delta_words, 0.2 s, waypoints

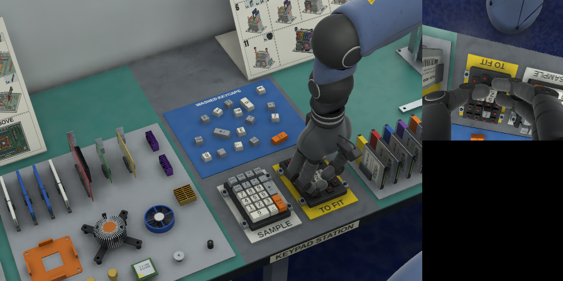R 180 1070 921, 0 100 0, -83 0 -56, 6, tips 0 -16 159, 15 8 158, -15 16 161. Camera 1964, -2 72 70, 100 3 0

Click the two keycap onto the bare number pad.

R down 6 away 1 tipaway 0 close 6t500504498i500500500m500493497
